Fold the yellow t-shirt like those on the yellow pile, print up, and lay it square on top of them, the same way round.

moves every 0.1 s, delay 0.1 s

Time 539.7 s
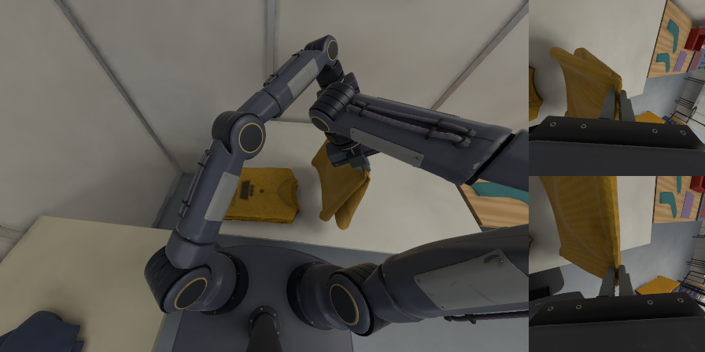C556 R570598321561579495579438494006e578533261 L575598377561579495579438494006e488567322 E506556

B500484500
B501476500
B501467500
B501459500
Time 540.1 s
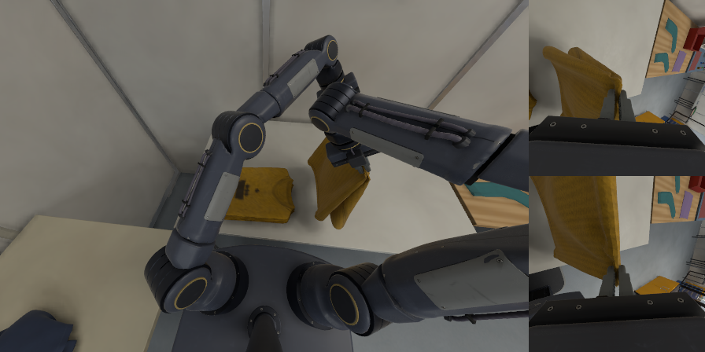C556 R570598321562579495578438494006e577533261 L575598377562579495578438494006e487567322 E506556

B501453501
B501447501
B501441500
B502436500
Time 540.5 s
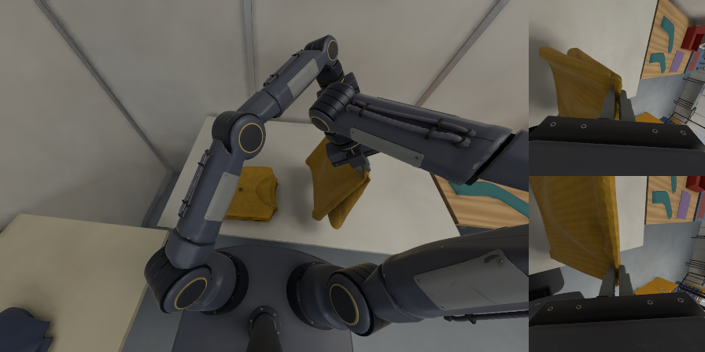C556 R570598320562579495578438494006e575533261 L575598377561579495578438494006e485567322 E506556

B502434500
B502431500
B501430500
B501429501
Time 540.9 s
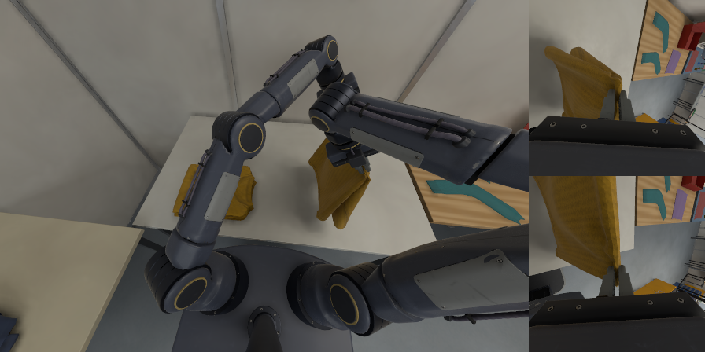C556 R570598320562579495578438494006e574533261 L575598377561579495579438494006e484567322 E506556

B502432501
B502433500
B501435500
B501441500
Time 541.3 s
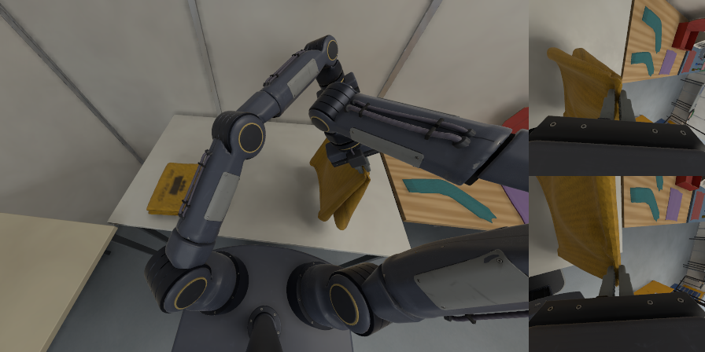C556 R570598321561579495579438494006e574533261 L575598377561579495579439494006e484567322 E506556

B502444501
B501450501
B501457500
B501464500
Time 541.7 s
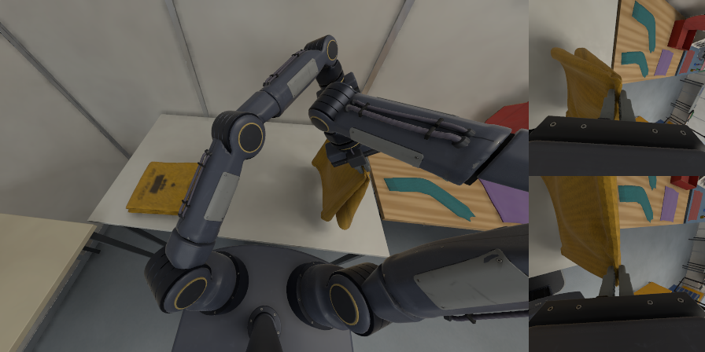C556 R570598321561579495579438494006e575533261 L574598377561579495579439494006e485567322 E506556

B501472500
B500481500
B500488500
hold
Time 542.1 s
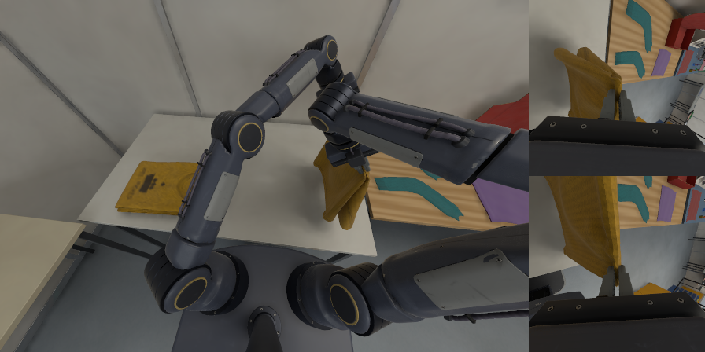C556 R570598321561579495579438494006e577533261 L574598377561579495579439494006e486566322 E506556

hold
hold
hold
hold
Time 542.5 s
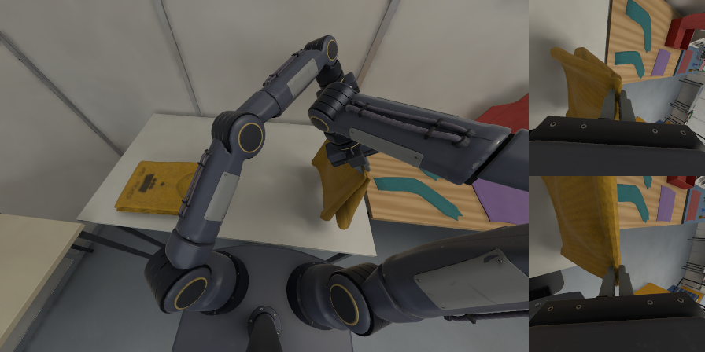C556 R570598321562579495578438494006e578533261 L575598377561579495579438494006e488567322 E506556

hold
hold
hold
hold
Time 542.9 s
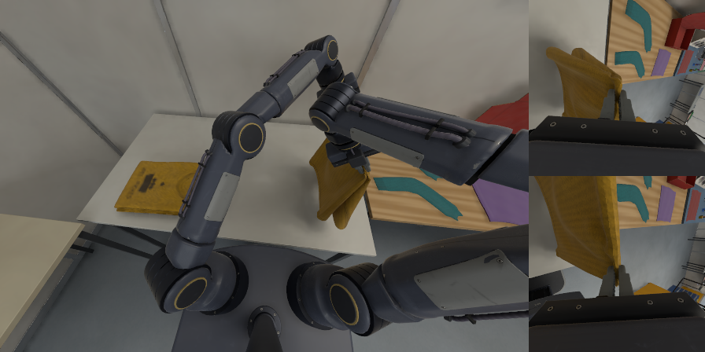C556 R570598320561579495579438494006e578533261 L575598377561579495579439494006e488567322 E506556

hold
hold
hold
hold
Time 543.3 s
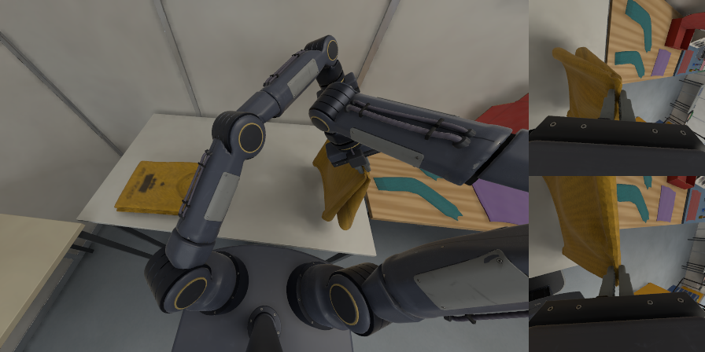C556 R570598321561579495579438494006e578533261 L575598377561579495579439494006e488567322 E506556

hold
hold
hold
hold
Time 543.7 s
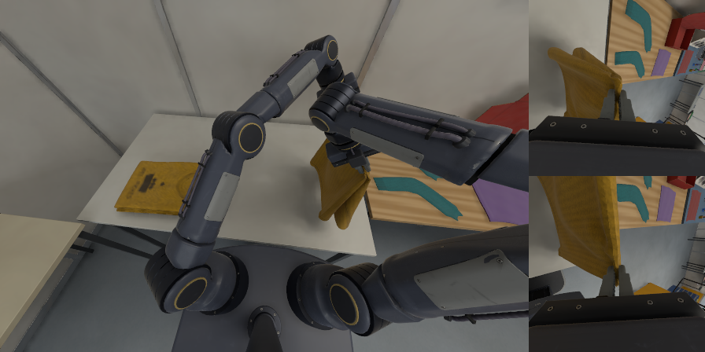C556 R570598321561579495579438494006e578533261 L575598377561579495579438494006e488567322 E506556

hold
hold
hold
hold
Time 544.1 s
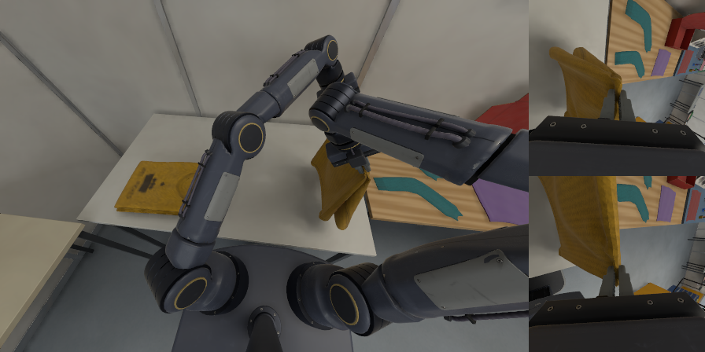C556 R570598321561579495579438494006e578533261 L575598377561579495579439494006e488567322 E506556

R498499498 L498499498
R496500497500501501500 L496499497500500501500
R492500496500501503500 L492500496501500503500
R488500495500501504500 L488500494501501504500
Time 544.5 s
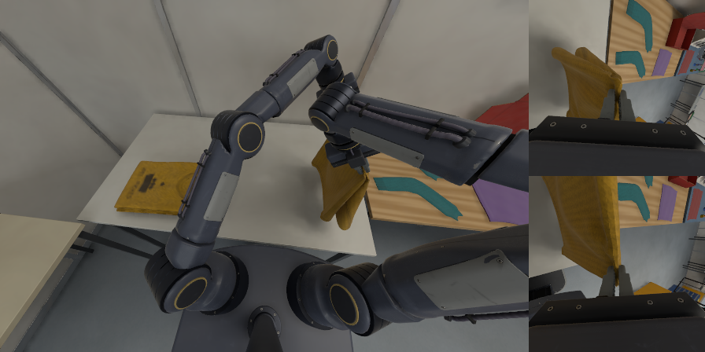C556 R569598320560580495579439493006e578533261 L574598377560580495579440494006e487566322 E506556

R483500492501500505500 L483500492500501505500
R478501491501500507500 L479502491500501507500
R473503490501501509500 L475503490501501509500
R470504489500502510500 L472504490501501510500
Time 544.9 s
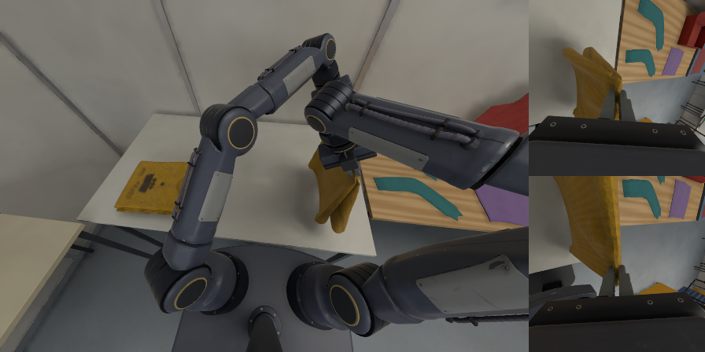C556 R562599317553585496584447493006e578533260 L567599374553585495584447492006e484561320 E506556

R467505489501501511500 L468504490501501511500
R467506491501501511500 L468505490501501511500
R466507491501501511500 L468506491501501511500
R466508492501501511500 L468508492501501511500
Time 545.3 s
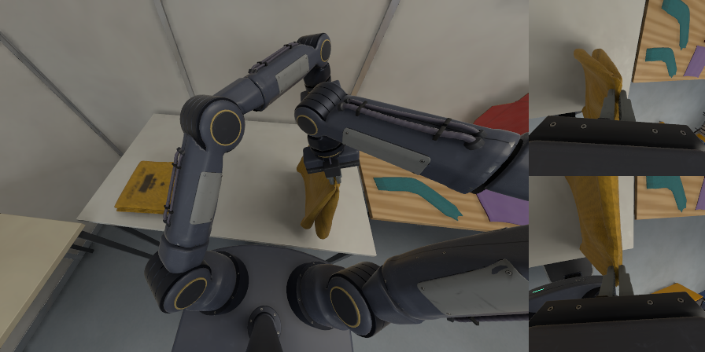C556 R548602314539592496592461490006e578533260 L553602370538592496592461490006e478554316 E506556

R466509494501501511500 L468509493501501510500
R466510495501501510500 L468509494501501510500
R466511495501501510500 L467511496501501510500
R466512496501501510500 L467512496501500510500
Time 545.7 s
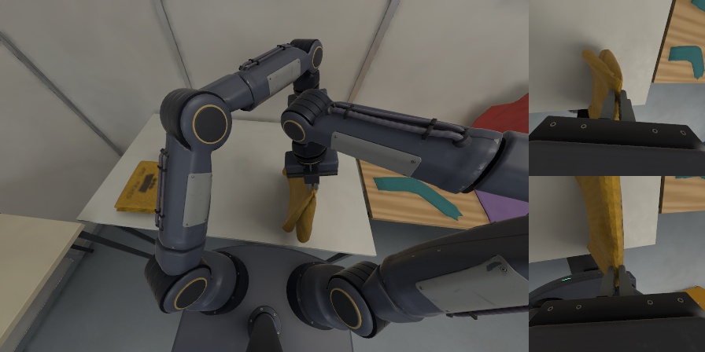C556 R533606312524597497596476488006e576533262 L540606368524597497596476488006e473549312 E506556

R467512497501500509500 L468512497501500509500
R468513498501500509500 L468513497501500509500
R469514498501500508500 L469514498501500508500
R471515498501500508500 L471514499501500507500
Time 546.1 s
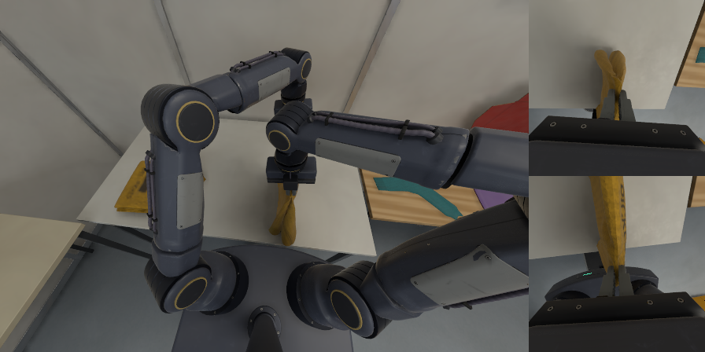C556 R519612311511599499599489488006e574533266 L526612367511599499599489488006e468546310 E506556

R474514499501500507500 L474513499501500506500e496497496
R478512499501500505500 L478512499500500505500e498497497
R484509499500500504500 L484509499500500504500
R488507499500500503500 L487507500501500503500
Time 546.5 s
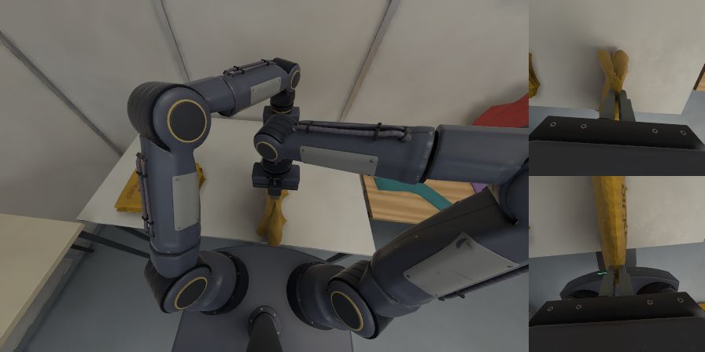C556 R509618311503600500599497488006e570533272 L516618368503600500599497488006e466544308 E506556

R493504500500500502500 L492504499
R496502499 L496501499500500501500
R500502499 L500501499
R503503498 L504503499
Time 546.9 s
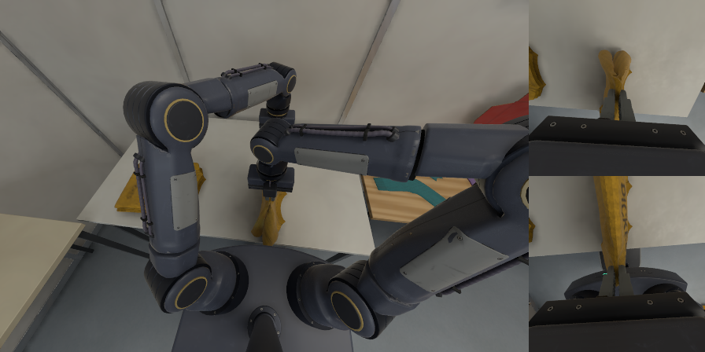C556 R506620311501600500599499488006e569534274 L513620368501600500599499488006e465544308 E506556

R508506498 L508507498
R511510498 L511511497
R513514498 L513514497
R514518497 L514517497
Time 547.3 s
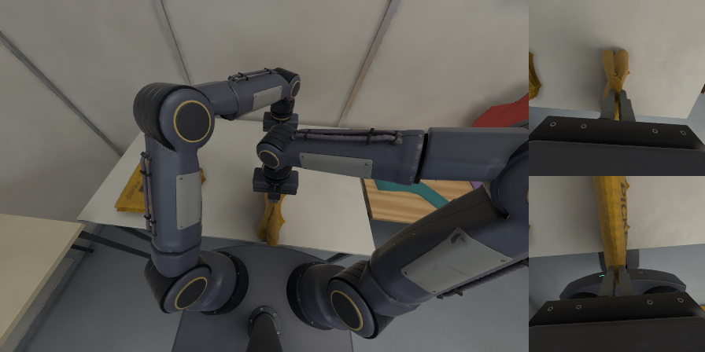C556 R510624311501600499599499488006e570534273 L517624368500600500599500488006e467545309 E506556

R513519497 L513519497
R511519498 L511519498
R509518498 L509518498
R507516498 L507516498
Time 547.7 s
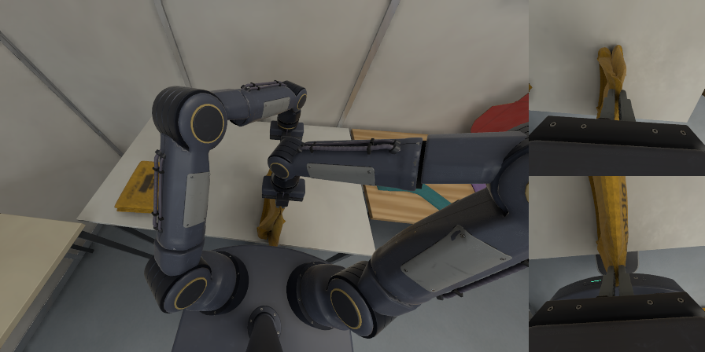C556 R515632310501600499599499488006e571534273 L522632367500600500599500488006e471548311 E506556

R504511498 L504511499
R502506498 L501506499
R500502499 L500502499
hold
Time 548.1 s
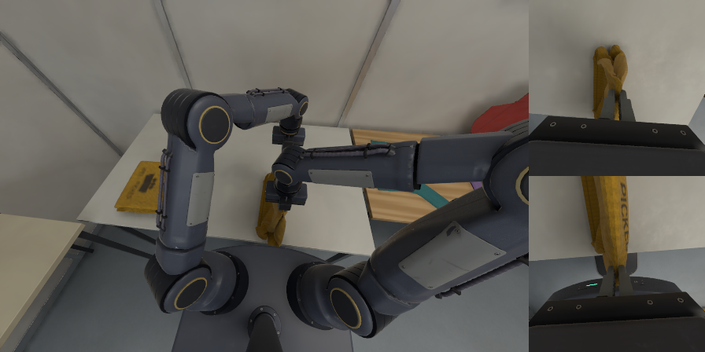C556 R517637310501600500599499488006e571534275 L524637366500600500599500488006e473550313 E506556

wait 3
R500500499
R501500499 L500499499
hold
hold
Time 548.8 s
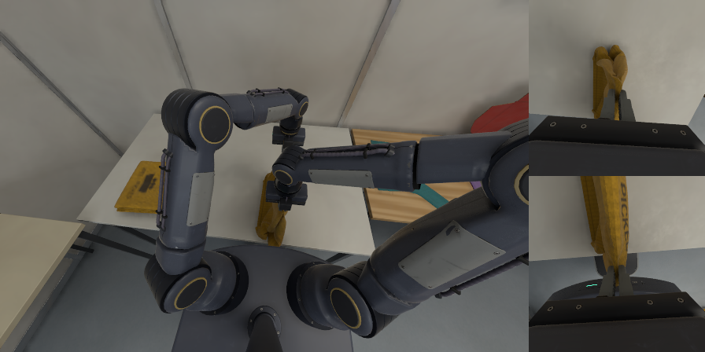C556 R517637310501600500599499488006e571534275 L524637367500600500599500488006e473550313 E506556

L500499499
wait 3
R500501499501500501500 L501501499
R502503499 L502503499
R506508498 L506508498
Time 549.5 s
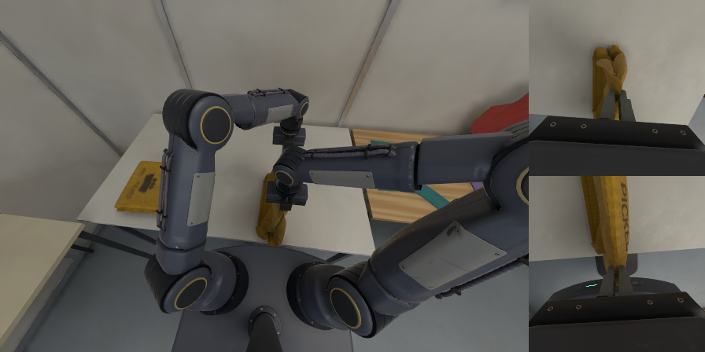C556 R517637310500600500599500488006e571534275 L524637367500600500599500488006e474550313 E506556

R509512498 L509512498
R513518498 L514518498
R517522497 L517522497
R520525497 L519525496
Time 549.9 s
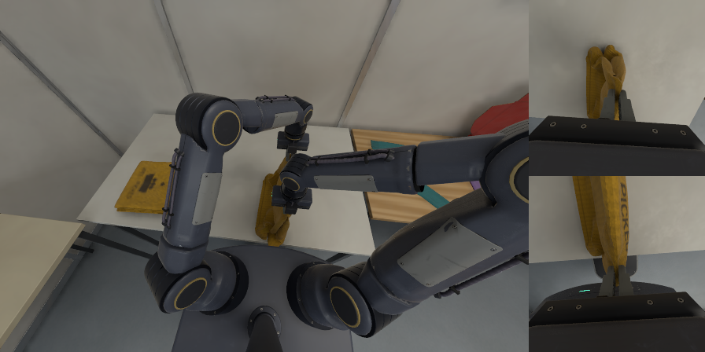C556 R522644309500600500599500488006e572535276 L529644366500600500599500488006e477553315 E506556

R521527497 L521527496
R521527496 L522527497
R521527496 L522527497
R522526497 L522526497e523521504
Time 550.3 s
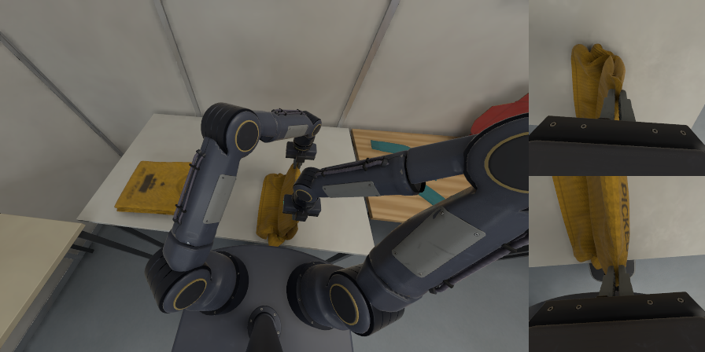C556 R531656308500600500599500488006e572537280 L539656365500600500599500488006e485560318 E506556

R522526497 L523526496
R523526496 L523526496
R523526496500500499500 L522526496500500499500
R523526497500500498500e497511522 L522526497500500498500
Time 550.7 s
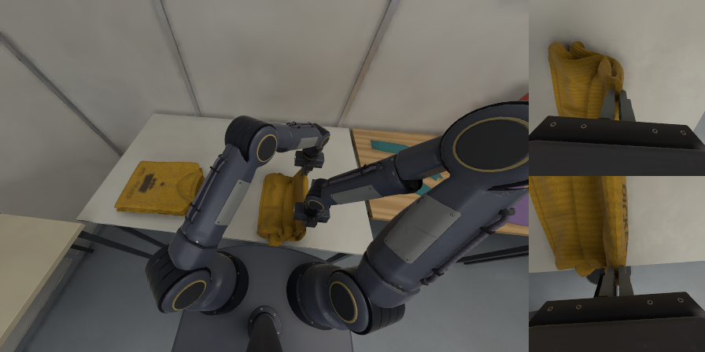C556 R541668307500600500599500488006e573539286 L549668363500600500599500488006e495569320 E506556

R522525497500500498500e494512524 L523525497
R522525497500500498500e488512524 L523525496500500498500
R522525497500500497500e481513525 L522525496500500497500
R519522497501500497500e475513524 L519522497500500497500
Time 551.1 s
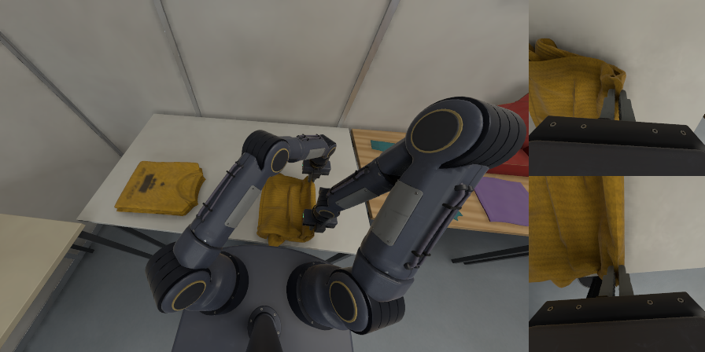C556 R552680306502600499599498488006e570545296 L559680362503600499599497488006e502580321 E506556

R517519497501500497500e474514522 L517519498500500497500
R515516497500500497500 L515516498500500497500
R512515498499500497500 L512515498500500497500
R509511498 L509511498
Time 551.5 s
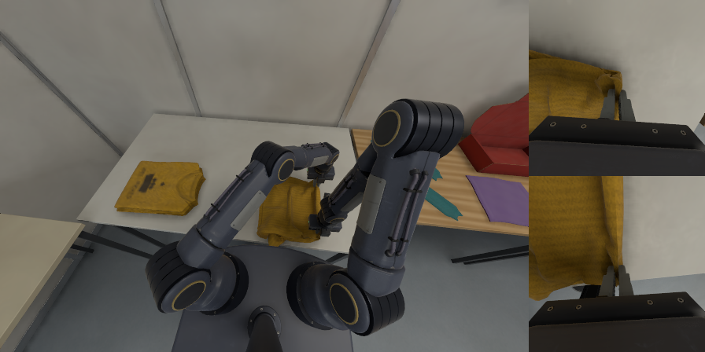C556 R559688305507600499599493488006e562551306 L567688361507600499599493488006e507590321 E506556

R505506499501500499500 L504506498
L502501498501500499500
R500500499
hold
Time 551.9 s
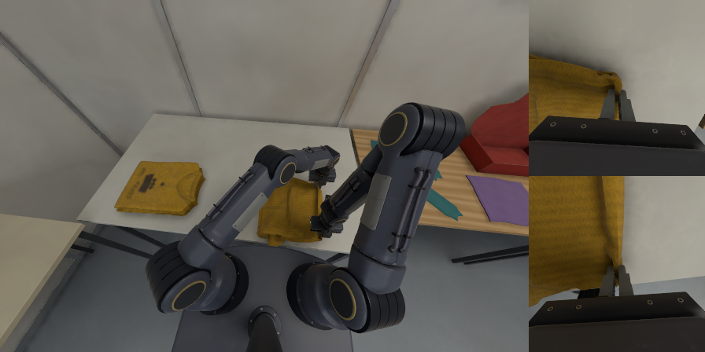C556 R561691305508600500599492488006e568555309 L569691361508600499599492488006e508594321 E506556

hold
R499500499500500500539 L499499500500500500539
R499499499 L499498500
R499497499 L499497499
R500496499500500499500 L500496498
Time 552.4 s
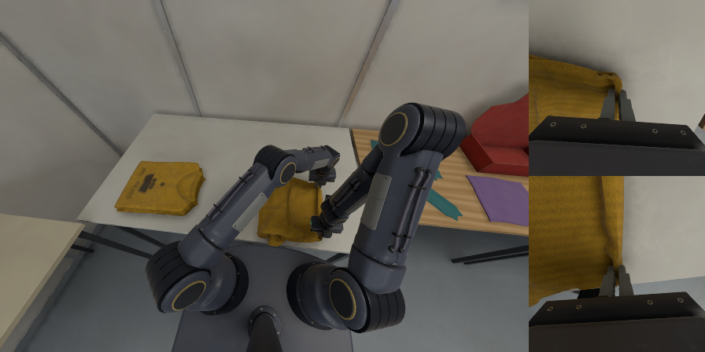C556 R561691305508600499599492488006e569555308 L569691361508600499599492488011e508594321 E506556

R500496499 L500495498499501499500
R500497499e484496498 L500495499
R499497499e484496499
R499498499499500499500e492498500 L499498499
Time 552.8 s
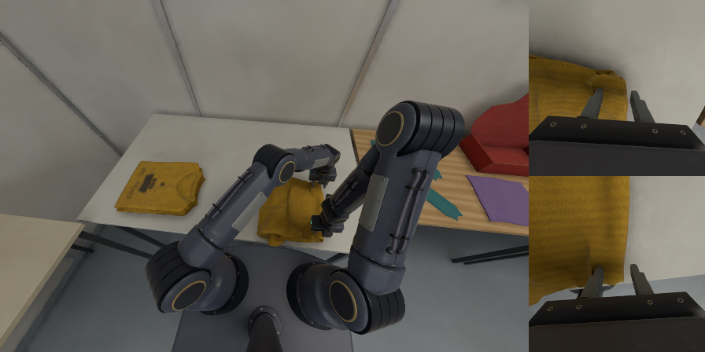C556 R562689305509600499599491488045e564553307 L569689361509600498599491487045e508593321 E506556

Re498500501
R499500499500500500500
hold
hold
